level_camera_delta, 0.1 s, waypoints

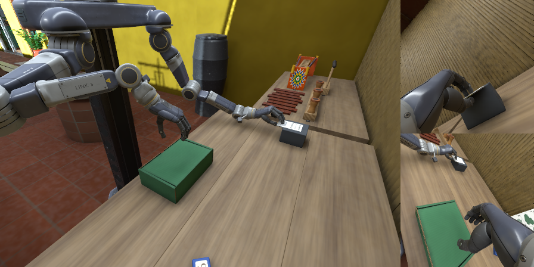R -89 362 565, 0 100 0, 100 0 8, 51, tips 15 14 124, 22 80 126, 4 79 125, -12 80 122, -28 82 109. L 421 476 867, 76 44 -48, -37 90 23, 7, tips 15 -34 124, 24 -57 126, 6 -56 126, -10 -40 66, -21 -39 60. Base. Camera 1334, 1 53 85, 100 -1 0

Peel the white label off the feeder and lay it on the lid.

R499500500499500500501t500500500i500500500m500500500r500500500l500500500 L500500500500500501493t500494500i500506500m500500499r500500500l500500500 B500500500
